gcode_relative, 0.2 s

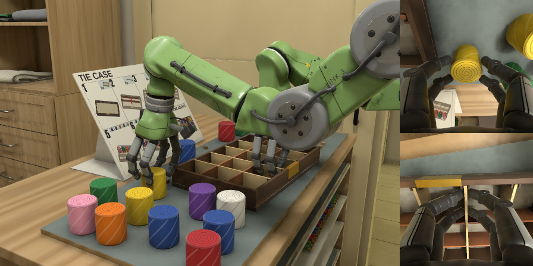R 422 -60 52, 1 1 -100, 11 99 2, 2, tips 19 -9 146, 18 9 146, -18 9 147, -18 -9 146. L 623 131 69, 16 -2 -99, 10 99 0, 45, tips 18 30 147, 18 -31 147, -18 -31 147, -18 31 147. Base. Camera 129 771 386, 49 -83 -27, -86 -51 0

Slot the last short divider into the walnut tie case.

T1 G91 G1 X0.4 Y-0.6 Z1.2 A0.0 B0.0 C0.0 S5.0
T1 M100 (thumb) 0.0 -2.4 -0.8
T1 M100 (index) 0.0 3.1 -0.2
T1 M100 (middle) 0.0 3.2 -0.3
T1 M100 (ring) 0.0 -3.4 -0.2
T2 G91 G1 X0.3 Y-0.2 Z-1.0 A0.0 B0.0 C0.0 S36.3
T2 M100 (thumb) 0.0 -2.5 0.0
T2 M100 (index) 0.0 2.3 0.0
T2 M100 (middle) 0.0 2.4 0.0
T2 M100 (ring) 0.0 -2.3 0.0
